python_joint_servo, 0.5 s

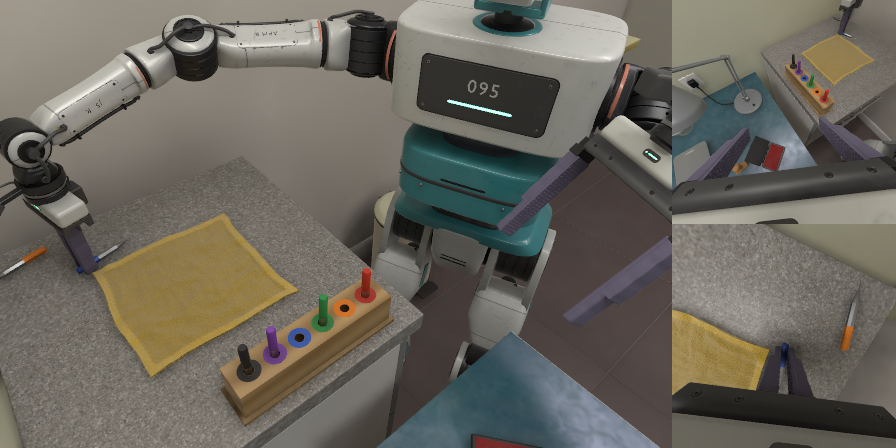R joints 100 51 -123 42 -67 78 -5, 537 -562 882, 0 0 -100, -15 -99 0, 12. L joints 136 67 -106 129 -70 64 -164, 409 152 1124, 42 -45 -79, -74 -68 0, 128. Torso joints 347. Base. Camera 834 122 1517, -65 -35 -68, -48 88 0
right.servo_j([1.742, 0.896, -2.154, 0.730, -1.162, 1.362, -0.085])
right.gripper.move(0.012)
left.servo_j([2.372, 1.175, -1.843, 2.253, -1.215, 1.111, -2.860])
left.gripper.move(0.128)
torso.move(0.347)
base.move(0.000, 0.000, 0.000)

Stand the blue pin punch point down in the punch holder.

right.servo_j([1.861, 0.982, -2.144, 0.912, -1.201, 1.369, -0.036])
right.gripper.move(0.000)
